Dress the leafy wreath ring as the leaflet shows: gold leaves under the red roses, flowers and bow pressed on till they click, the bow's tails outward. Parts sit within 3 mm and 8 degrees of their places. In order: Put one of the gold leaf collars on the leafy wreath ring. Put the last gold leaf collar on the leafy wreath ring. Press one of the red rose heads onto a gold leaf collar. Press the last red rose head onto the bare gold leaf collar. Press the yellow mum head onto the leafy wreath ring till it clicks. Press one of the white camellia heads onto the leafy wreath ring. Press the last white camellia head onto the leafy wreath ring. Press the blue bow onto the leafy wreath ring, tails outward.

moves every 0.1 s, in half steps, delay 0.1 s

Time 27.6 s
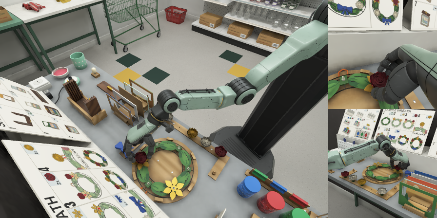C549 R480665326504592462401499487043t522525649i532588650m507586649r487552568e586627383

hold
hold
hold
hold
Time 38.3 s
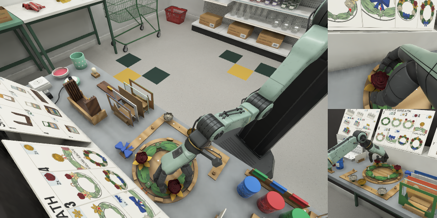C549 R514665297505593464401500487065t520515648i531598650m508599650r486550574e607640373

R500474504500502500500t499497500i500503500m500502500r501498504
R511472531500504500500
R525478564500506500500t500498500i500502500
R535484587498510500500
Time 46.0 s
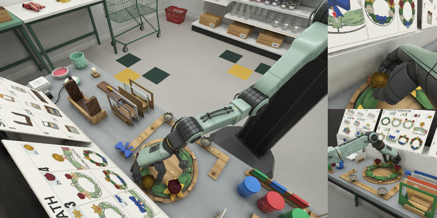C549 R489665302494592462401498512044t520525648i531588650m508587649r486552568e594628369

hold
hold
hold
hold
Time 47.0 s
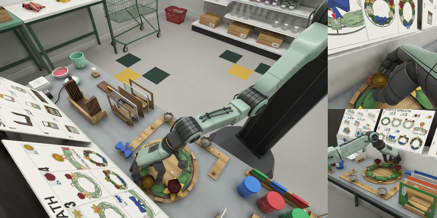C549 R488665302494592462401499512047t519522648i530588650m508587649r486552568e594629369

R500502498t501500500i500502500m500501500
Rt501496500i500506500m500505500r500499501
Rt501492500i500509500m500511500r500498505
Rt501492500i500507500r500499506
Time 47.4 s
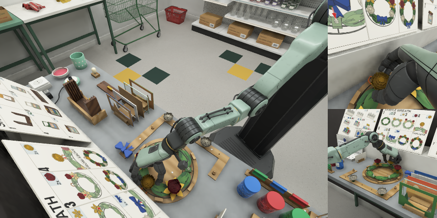C549 R488665301494592462401499512054t519519648i530593650m508591649r486551569e594629369

R500494500t500499500i500501500m500503500r500499506
R500482500t500499500i500502500m500502500r501499506
R502466502t500498500i500504500m500503500r501498505
R509444507i500504500
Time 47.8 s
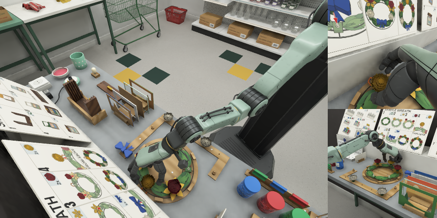C549 R488662301494592462401499512065t520514649i530598650m508599649r486550577e594628369

R526438517502502498500m500501501r500499502
R552460537502504498500
R574488551502506498500
R583502558502508498500
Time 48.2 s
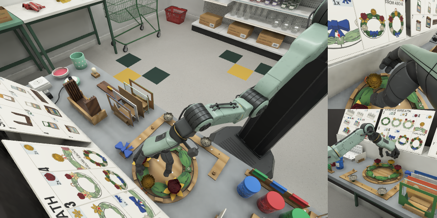C549 R497652307493592462401499514070t520512649i530601650m508601650r487548580e597631370

R585506559502508498500
R585508559502508498500
R585508559502508498500
R585508559502506496500
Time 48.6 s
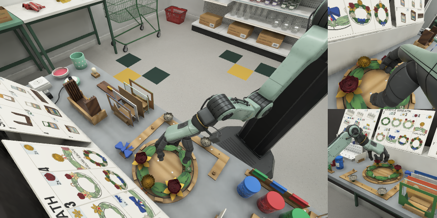C549 R515653320491593463402499521070t520512649i530601650m508601650r487548580e611644379

R585510561504506496500
R585510561504508498500
R585508559502508498500
R585508559502508496500
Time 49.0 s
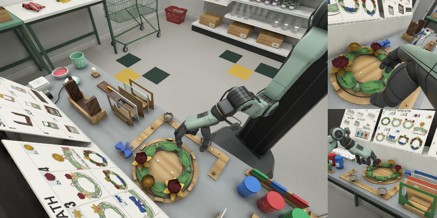C549 R533654334489593465404499526070t520512649i530601650m508601650r487548580e626652388

R581512558504506496500
R570522551504506498500
R554532538502506498500
R530534521
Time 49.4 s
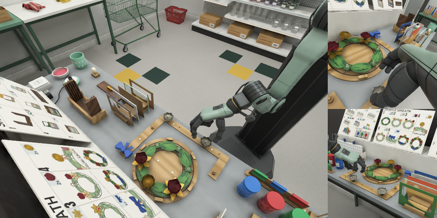C549 R548657345488594466405499531070t520512649i530601650m508601650r487548580e641657398

R511528507
hold
R500504500
hold
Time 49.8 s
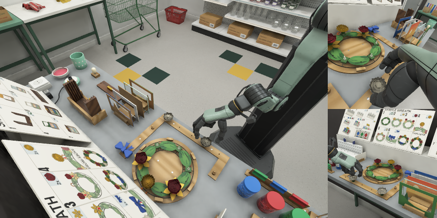C549 R552662347489594467405500532070t520512649i530601650m508601650r487548580e647658402

hold
R500514502t500503500i500498500m500497500
R500528502i500499500m500499499
R500532500t500508500i500497500m500496499r500500498
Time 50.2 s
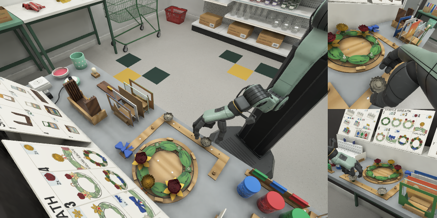C549 R552665348489594467405500532068t520513649i530600650m508599650r487548580e648658402

R500528500t500502500r500501500
R502518500t500504500i500495500m500494500r500500501
Rt500506500i500492500m500492500r500500501
R500502500t500509500i500490500m500490500
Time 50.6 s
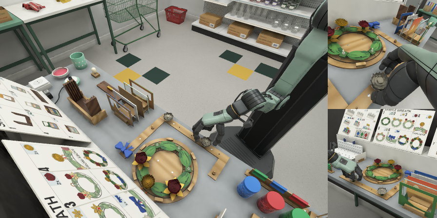C549 R552670347489594467405500532059t520518649i530596650m508594649r487548580e651658404

Rt500510500i500489500m500489500
Rt500499500m500501500
Rt500504499i500499499m500499499r500500499
Rt500512498i500498499m500497499r500500496
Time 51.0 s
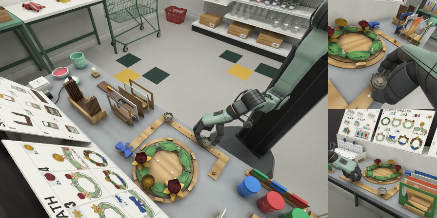C549 R552670348489594467405500532049t520520649i531588650m508589650r487548580e651658404

R500498500t501517497i499497498m500494498
R500492500t501514498i499495499r500500496
R500484500t501515498i499492499m500491498r500500497
R500474500r500500497
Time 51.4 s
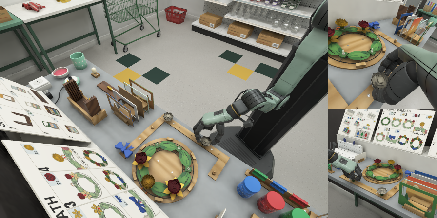C549 R552669348489594467405500532047t520524648i530589649m508589649r487548576e651658404

R498454496r500500497
R491438489r500501497
R474444467
R458460444r500501497
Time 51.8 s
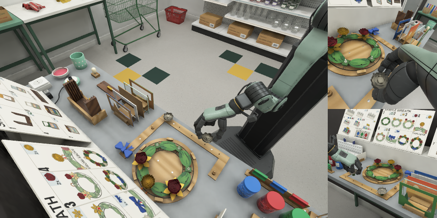C549 R551658346489594467405500532046t520523649i531588650m508588650r487549571e645658400

R448480429
R444494424
R441498422r500501498
R444500424
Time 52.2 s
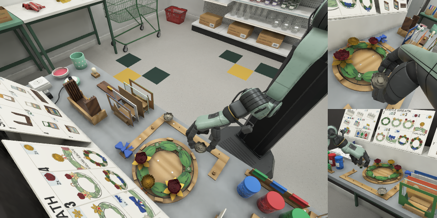C549 R541654332489594467405501532046t520523649i531588650m508588650r487550569e631654388

R451512435
R462524450
R479526472
R493524493
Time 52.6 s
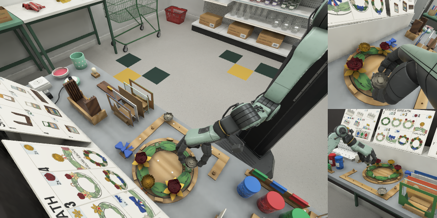C549 R530657317490594467405501532046t520523649i531588650m508588650r487551567e622649379

R500516502498500502500
hold
hold
hold
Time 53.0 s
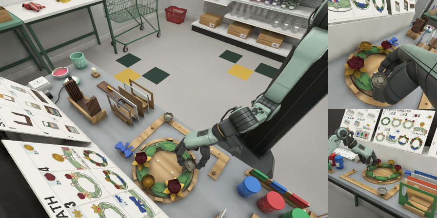C549 R529660317489594467405500532046t520523649i531588650m508588650r487551567e623649379

R500502498t502518497i499492499m500491498r500501500
R500506498
R502508498t503530492i499486497m500485495r500501501
R502510498t504543485i498478494m499479492
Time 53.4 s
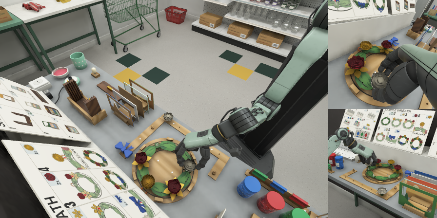C549 R529661316489594467405500532046t520523649i531588650m508589650r487551567e623649379

R500510500t504544485m499478492
R500514500t504545484i497477494m499477492r500500499
R500518500
R500522500
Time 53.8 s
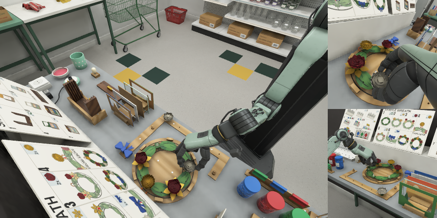C549 R530662316488593466405500532044t521525649i531588650m507588649r487552568e624649380

R498528500
R500532500
R500536500
R500540500
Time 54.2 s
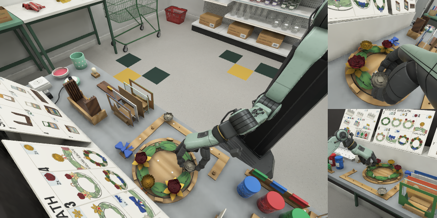C549 R530662316487593466405499532044t522525648i531588650m507588649r487552567e624649380

R496504498502500498500
R496498500
hold
hold
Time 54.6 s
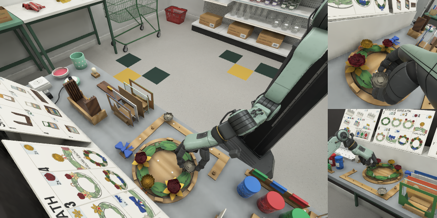C549 R529663316489594467405500532044t520524649i531587650m507586649r487552567e624650380

R498498500
hold
hold
R500500502496500500500t504539488i498481496m501482495
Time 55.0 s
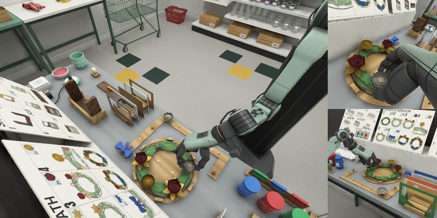C549 R529662316488593466405500532044t520524649i531587650m507586649r487552567e624650380

R503502506490500503500t504534490i498483496m501484495
R503504506488500503500t503530492i498485497m501486496
R500504504t503528493i498486497m500486496
R500504500t503526494m500487497
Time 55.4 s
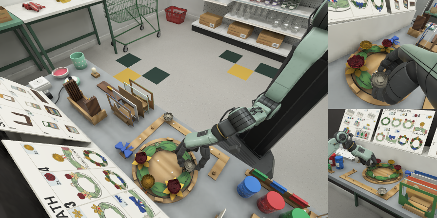C549 R530663317487591461405500532044t521524649i532588650m507587649r487552567e626651382

R500506500t503525494i498487497m500488496
R500508500t502524495i498488498m501489497
R500506500t502524495
R500506500t502523495i498489498
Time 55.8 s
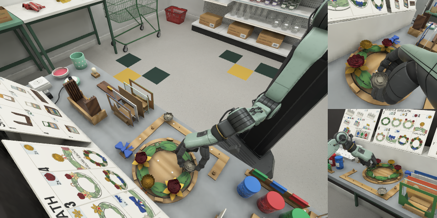C549 R530664317487591461405500532045t522523649i532587650m507586649r487552567e626651383

R500506498m500490497
R500506498t502523495
R500506500
R500508500
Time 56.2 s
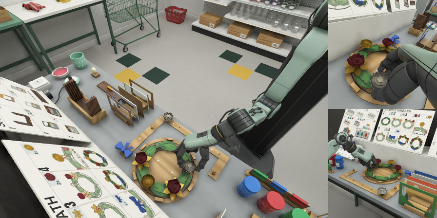C549 R530665317487591461405500532045t522523649i531588650m507586649r487552567e627651383

hold
hold
Rt502527494i498487498m500488497
R500508500t503541487i497480495m500482493r500500501
R500510500t503545484i497477494m500479492
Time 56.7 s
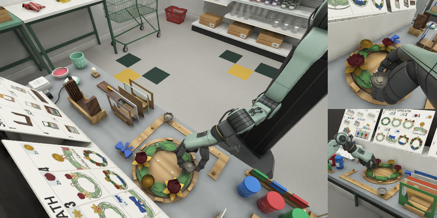C549 R530665317487591460405500532045t523524649i532588650m507586649r487552567e627651383

R500514500t503546484i497476494m500478492
R500518500
R500522500r500500499
R500526500
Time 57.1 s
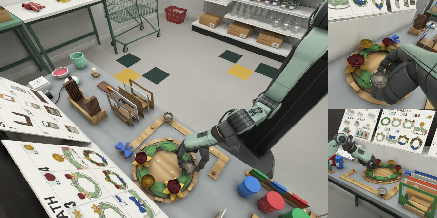C549 R530665317487591460405500532043t524525649i532588650m507585649r487552568e627651384

R498530500
R498532498t500545484
R498538498
R498542498
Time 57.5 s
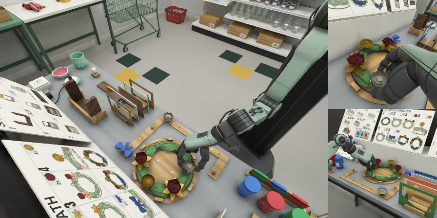C549 R530666317486590459405500531042t525525648i532588650m507583649r487552567e628652384

R496502498502500500500
hold
R496490498500500500500t503531488i497475493m500488497
hold
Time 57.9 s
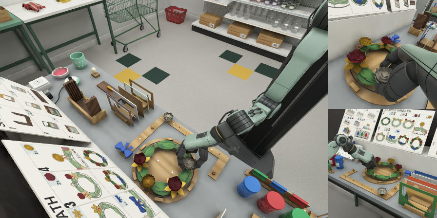C549 R529666317486591460405499532017t521541645i531582649m507572643r487552567e628652384

R500500498
hold
R500502498500500498500t503520494i497486497m500494499
R500500498t501504499i499498500m500499500
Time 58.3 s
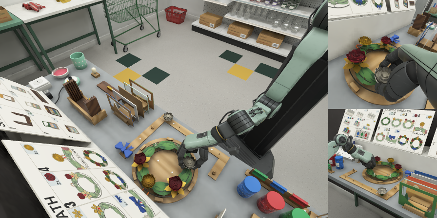C549 R529666317486591461405499532017t521539646i532580649m507571644r487552567e628652384

R500498498t501500500i499500500m500501500
R500496500i500500499
Rt501501499m500501500
Rt500501499i500500499m500501500
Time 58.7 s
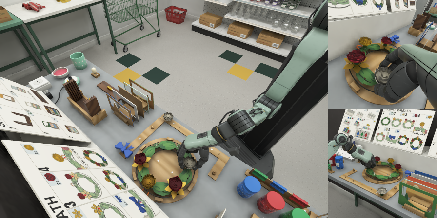C549 R530666317486591461405499532022t521536646i532583649m507572644r487552567e627652384

Rt500498499i500503500m500504500
Rt499490502i500508501m500514504r500498505
Rt499482502i499513500m501523505r500497508
Rt499488503i499504501m501515505r500498509
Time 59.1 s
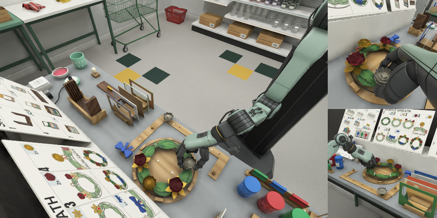C549 R530666317487591461405500532029t520533646i532586649m507577645r487551568e627652384

R500490500t500493501i499501500m501508502r500499507
R500476500t500496500i500501500m501504501
R497454506t500495500i500506500m500505500r500500503
R494434517t500492500i500510500m500507500r500500502
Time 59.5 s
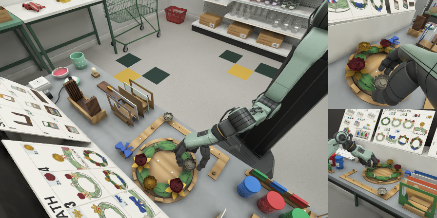C549 R530662317486591460405500532056t520519648i531593650m508594650r487549578e626651383

R487444546502498498500i500507500
R476472579504496498500i500503500
R470496600504494500500t500498500
R471504604502494500500
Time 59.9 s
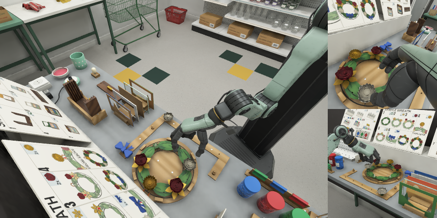C549 R526652329488592462405500530069t520513648i531601650m508600650r487549580e622650384

R471506602502496500500
R470508600504496500500
R471508602504496498500
R471506602504496498500
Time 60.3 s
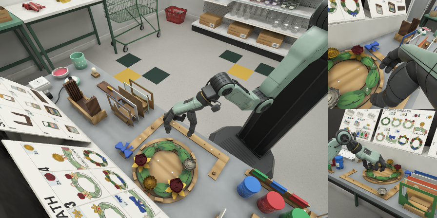C549 R520654349490592463404500527070t520512648i531601650m508600650r487549580e622652393

R469506602504496500500
R469508602504498500500
R473516591504498500500
R478526579504496500500
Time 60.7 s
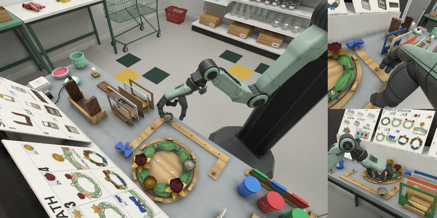C549 R513655372492593464403501523070t520512648i531601650m508600650r487549580e618651401

R485530552
R494530523
R498522504
hold
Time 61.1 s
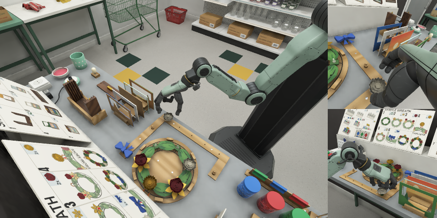C549 R510662384493594465402501521070t520512648i531601650m508600650r487549580e619652405

hold
hold
R502514500t500501500i500499500m500499500
R502528500500502502500t500502500m500499500
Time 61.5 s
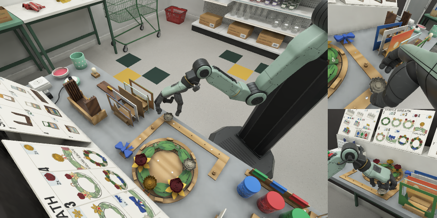C549 R509663384493594466402500522070t520512648i531601650m508600650r487549580e619652405

R502532500t500506500i500497500m500498500r500500499
R502528500t500502500i500498500m500499500r500499500
R500518500t500504500i500496500m500496500
Rt500505500i500493500m500493500r500500501
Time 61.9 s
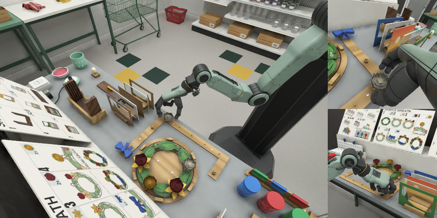C549 R510669384492594466403500522064t520516648i531598650m508599650r487548579e623653405

Rt500509500i500490500m500490500
R500500500t500511500i500489500m500489500
Rt500510500i500489500m500489500
Rt500501500i499500500m500500499r500500499
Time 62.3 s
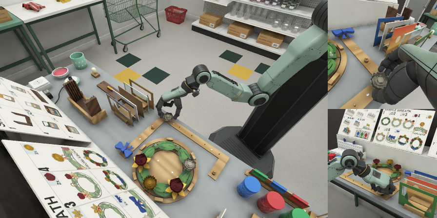C549 R510670384492594466403500522048t520522649i531589650m508589650r487548580e623653405

Rt500507498i499499499m500499498r500500497
R500498500t501514497i499497499m500497498r500500496
R500494500t501514498i499494499m500494499
R500482500t501514498i499491499m500492499r500500496
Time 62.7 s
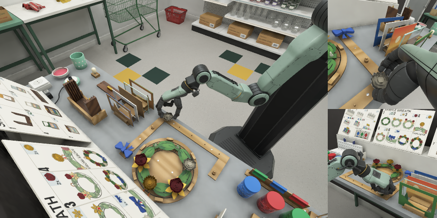C549 R510669384492594466403500522047t520523648i531590650m508590649r487548577e623653405

R500470498t501514498
R499452494m499492498r500500497
R494438485r500501497
R485444455
